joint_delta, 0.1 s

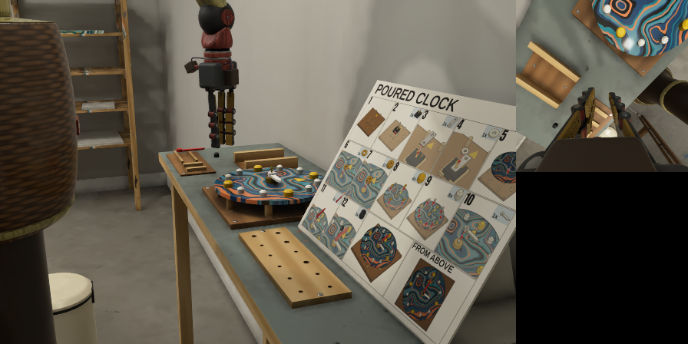R joints -22 34 43 83 -2 19 73, 525 201 99, 0 -1 -100, -76 -65 0, 29. Torso joints 472. Base. Camera 200 -1029 369, 31 91 -27, 95 -32 -1

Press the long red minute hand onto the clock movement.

R453514495484510504447500 B500500500
